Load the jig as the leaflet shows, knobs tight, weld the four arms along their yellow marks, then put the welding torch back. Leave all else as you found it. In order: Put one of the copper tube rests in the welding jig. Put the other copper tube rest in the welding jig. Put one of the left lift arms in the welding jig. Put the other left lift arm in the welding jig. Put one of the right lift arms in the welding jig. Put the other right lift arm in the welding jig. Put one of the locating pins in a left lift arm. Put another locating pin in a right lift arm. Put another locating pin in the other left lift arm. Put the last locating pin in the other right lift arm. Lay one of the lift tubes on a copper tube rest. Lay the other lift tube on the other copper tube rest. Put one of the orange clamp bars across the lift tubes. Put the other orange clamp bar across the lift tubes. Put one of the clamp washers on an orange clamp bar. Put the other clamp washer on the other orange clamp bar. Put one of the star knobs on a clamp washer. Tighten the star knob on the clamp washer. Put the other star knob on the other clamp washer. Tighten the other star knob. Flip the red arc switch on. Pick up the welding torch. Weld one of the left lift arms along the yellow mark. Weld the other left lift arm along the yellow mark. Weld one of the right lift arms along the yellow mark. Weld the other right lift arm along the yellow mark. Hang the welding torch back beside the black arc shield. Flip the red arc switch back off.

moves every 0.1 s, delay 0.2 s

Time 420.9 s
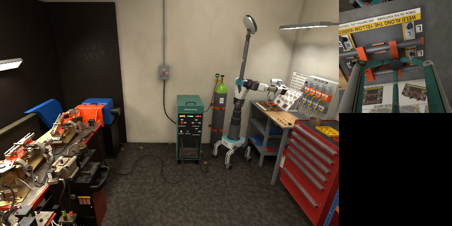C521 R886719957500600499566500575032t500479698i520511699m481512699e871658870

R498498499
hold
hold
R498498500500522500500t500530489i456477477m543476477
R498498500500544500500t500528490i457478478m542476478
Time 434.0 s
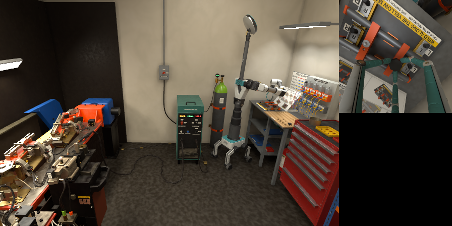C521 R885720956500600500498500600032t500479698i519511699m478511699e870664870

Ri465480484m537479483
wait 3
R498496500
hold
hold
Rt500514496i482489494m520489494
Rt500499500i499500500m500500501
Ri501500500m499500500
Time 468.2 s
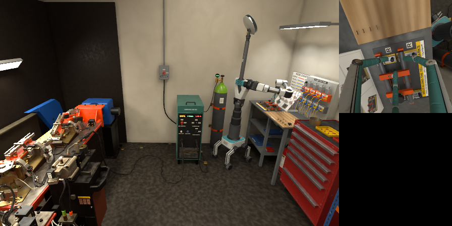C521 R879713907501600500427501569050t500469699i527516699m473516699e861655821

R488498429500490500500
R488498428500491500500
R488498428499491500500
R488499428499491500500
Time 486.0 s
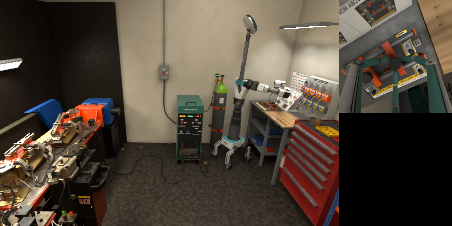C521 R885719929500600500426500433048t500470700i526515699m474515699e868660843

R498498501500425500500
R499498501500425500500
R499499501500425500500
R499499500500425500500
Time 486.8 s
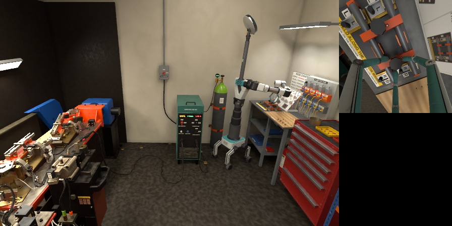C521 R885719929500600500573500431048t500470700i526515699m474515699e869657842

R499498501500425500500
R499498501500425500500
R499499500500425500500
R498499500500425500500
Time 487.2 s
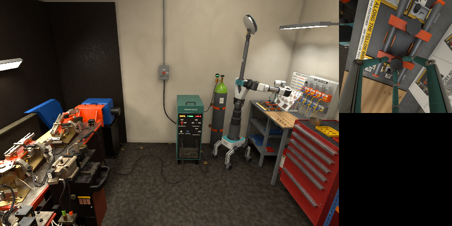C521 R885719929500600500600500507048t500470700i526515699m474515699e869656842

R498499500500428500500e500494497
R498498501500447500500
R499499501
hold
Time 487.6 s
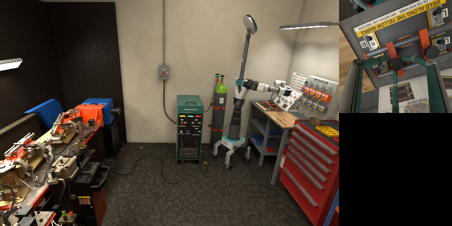C521 R885719929500600500564500577048t500470700i526515699m474515699e869654842

hold
hold
hold
Rt500505500i496498500m504498500
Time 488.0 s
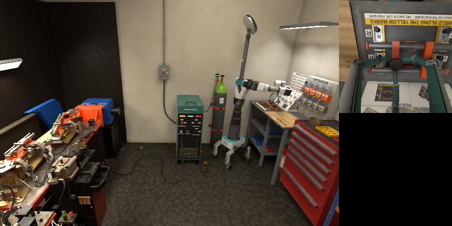C521 R885719929500600500550500587048t500470700i526515699m474515699e869654842

hold
Rt500506500i496498500m504498500
Rt500505500i496498500m504498500
Rt500505500i496498500m499500500
Rt500501500i496498500m499500500
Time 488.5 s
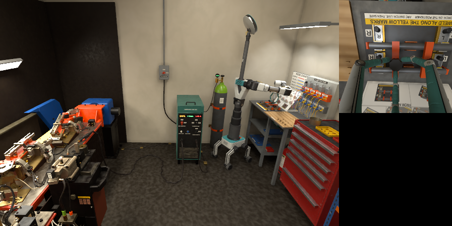C521 R885719929500600500550500587038t500476700i522513699m477513699e869654842

Rt500511496i488493496m514492496
Rt500520493i477486491m526485491
Rm524487491
Rt500521493i474485489m526485490
R499498500500512500500
R499498500500534500500
R499498500500555500500
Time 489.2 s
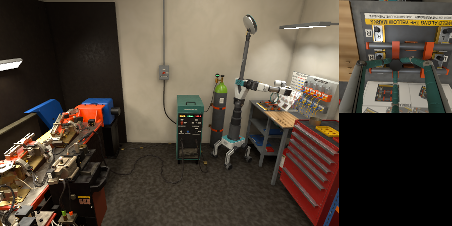C521 R885720929500600500550500587032t500480699i519511699m478512699e869654842

R499498501500568500500
R499498501500573500500
R499498500500575500500
R499498500499575500500
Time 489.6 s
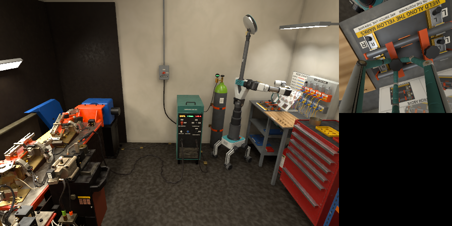C521 R885720929499600500583500555032t500480699i520511699m479513699e869654842

R499498499499575500500t500523492i469485487m528481489
R499498499500575500500t500526490i465483484m530479486
R498498499500576500500t500529489i461481482m534477484
R498498499500576500500m533477484
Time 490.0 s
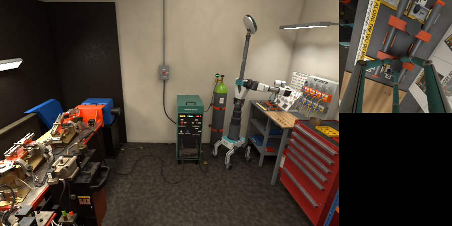C521 R885720929499600500594501467032t500479699i521510699m480513699e869657843

R498498499500576500500i461482482
R498498498499575500500e499503498
R498497498499575500500
R497497498500575500500
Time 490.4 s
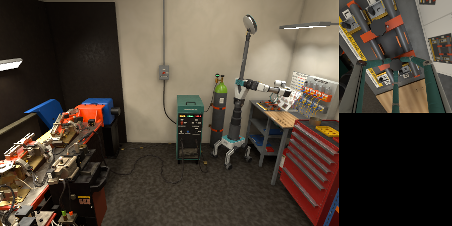C521 R885720930500600501548501412032t500480699i521510699m480512699e868658842

R497497498500575500500
R497497498500575500500
R496497498500576501500
R496497499500576501500
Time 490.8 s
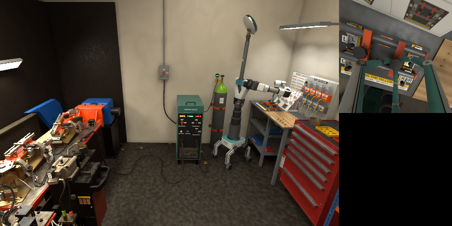C521 R885720930500600501469501405032t500479699i520510699m480512699e868659842

R496497499500576500500
R496497500499575500500i462483483
R496497500499575500500
R496497500500575501500
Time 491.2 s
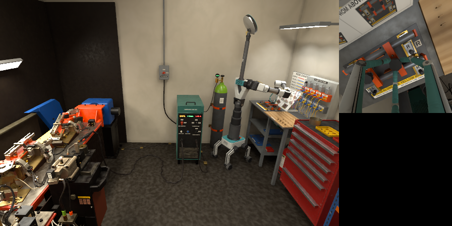C521 R886720929500600501405501469032t500479699i520510698m479511699e868662843

R496497500500575500500e499504500
R496497500500575500500
R497497501500575500500
R497497501500575500500t501530489i464481483m536480484
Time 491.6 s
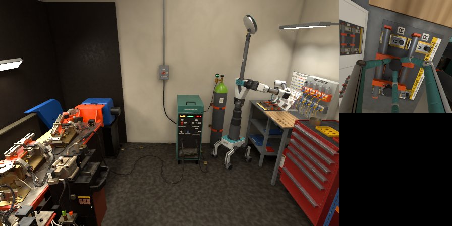C521 R885720929500600500413500549032t500479699i519511699m478511699e867663843

R497497501500575500500
R497497501500563500500t501526491i468482486m533482486
R498497501500541500500t501520493i475486490m526485490
R498497501500520500500
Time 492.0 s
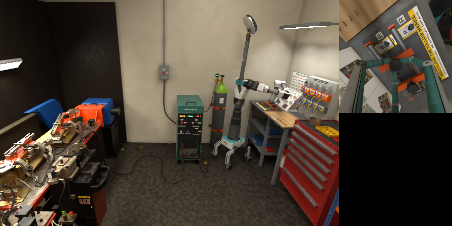C521 R885720929500600500476500597032t500479699i519511699m478511699e867666844

Rt501522493i472486489m527484489
Rt501521494i474486490m526485490
hold
Rt500515495i480489493m520489493
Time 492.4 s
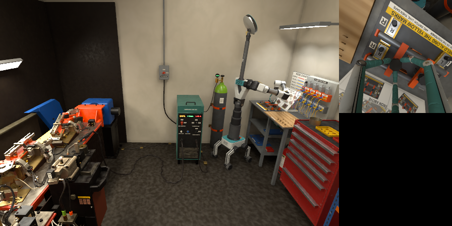C521 R885720929500600500502500600032t500479699i519511699m478511699e867666845

Rt500505498i493496498m507496498
Rt500499500i500501500m499500500
Rt500499500i501501500m499500500
Rt500499500i501501500m499501500
Rt500499500i502501500m499501500
Rt500495500i504502500m496503500
Rt500494500i504503500
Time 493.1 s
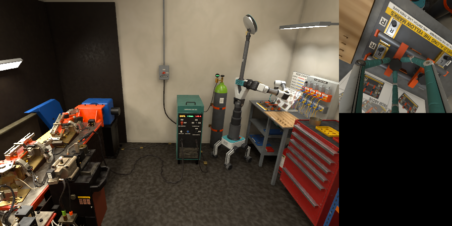C521 R885719929500600500502500600038t500476699i522512699m476513699e867666845

Ri503502500m499502500
Rm501500500
hold
R499500500
R499500500500497500500
R499500500500477500500
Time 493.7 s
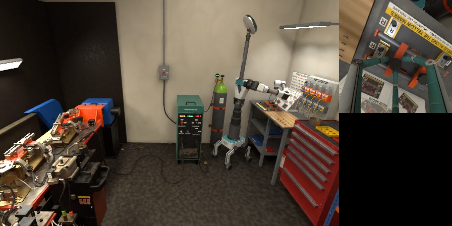C521 R885719929500600500502500600047t500470699i526515699m473515699e867666845

R498499500500455500500
R498498500500437500500
R498499500500429500500
R498499501500426500500
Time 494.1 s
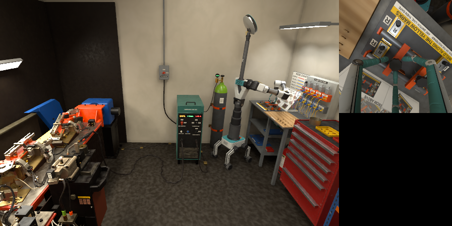C521 R885720929500600500474500597047t500470699i526515699m473515699e867665844

R499499501500425500500
R499498501500425500500
R499498500500425500500
R498499500500425500500
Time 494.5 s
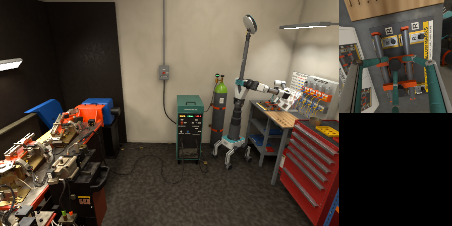C521 R885720929500600500412500548047t500470699i526515699m473515699e868663844

R499499500500425499500
R499499501500424499500
R498499500500424500500
R498498500500425500500
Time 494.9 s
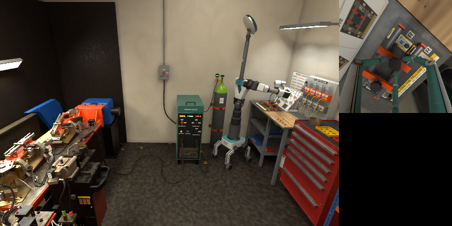C521 R885720929500600500405500469047t500470699i526515699m473515699e868661843

R499498500500425500500
R499498501500425500500
R499499501500425500500
R498499501500425500500
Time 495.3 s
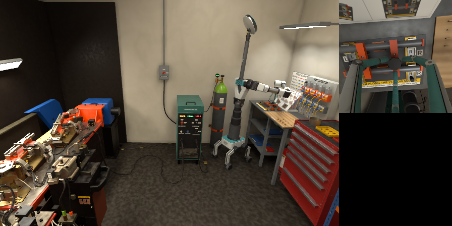C521 R885720929500600500450500413047t500470699i526515699m473515699e868659843

R498499500500425500500
R499498500500425500500
R499499500500425500500
R499499501500424500500
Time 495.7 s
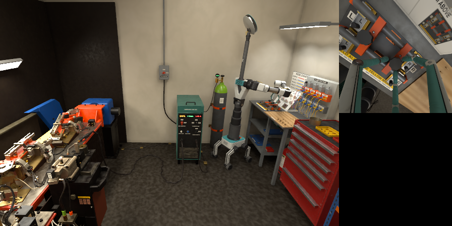C521 R885720929500600500530500404047t500470699i526515699m473515699e868658843

R498499501500424500500
R498498501500425500500
R498498501500425500500
R499499500500425500500
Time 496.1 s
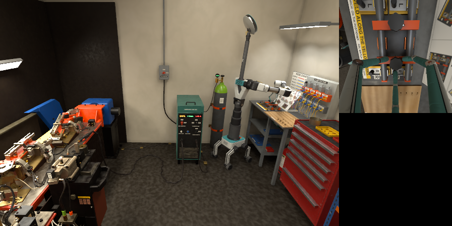C521 R885720929500600500594500467047t500470699i526515699m473515699e869656842

R499499500500425500500
R499499500500425500500
R498499501500428500500
R498499501500447500500
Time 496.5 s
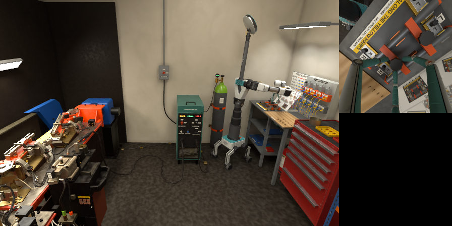C521 R885720929500600500588500547047t500470699i526515699m473515699e869655842

hold
hold
hold
hold
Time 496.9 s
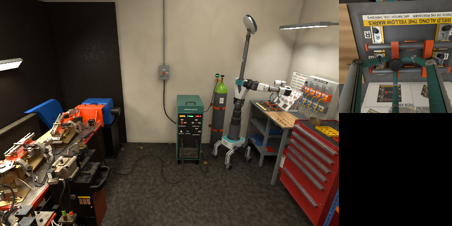C521 R885720929500600500551500586047t500470699i526515699m473515699e869654842

hold
Rt500504500i496498500m504498500
hold
Rt500504500i496498500m504498500
Rt500504500i496498500m504498500
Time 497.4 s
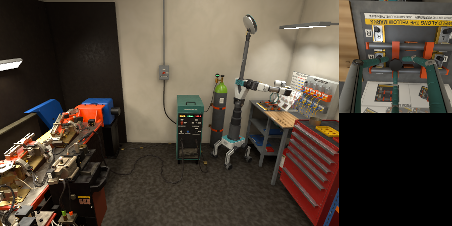C521 R885720929500600500550500587042t500472699i524514699m476514699e869654842

Rt500504500i496498500m501500500
Rt500504500i501500500
Rt500499500i499499499m502499499
R499499500t500510497i485491495m517490495
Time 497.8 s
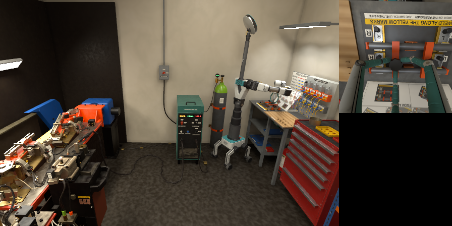C521 R885720929500600500550500587034t500478699i520511699m478513699e869654842

Rt500520493i474485490m528484490
Rt500520493i473485489m528484489
Ri473486490
hold
R499498501500512500500
R499498501500534500500
R499498500500555500500e500500499
R499498500499568500500
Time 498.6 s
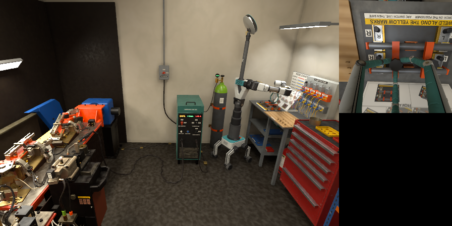C521 R885720929500600500554500584032t500479698i520511699m479512699e869654842

R499498500499573500500
R499498500500575500500t500520494i469486488m528482489
R499498500500575500500t500523492i465484485m531480486
R499498499500575500500t500526491i462482483m535478484
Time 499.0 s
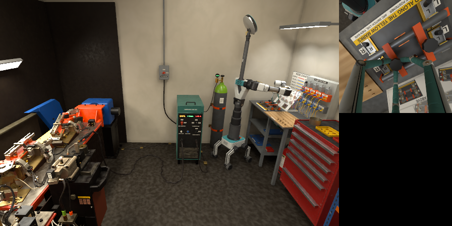C521 R885720929499600500596501528032t500479698i521510699m480513699e869655842

R498498499500575500500t500527490i460481482m536478483
R498498499500576500500i460482482
R498498499500576500500
R498498498500576500500
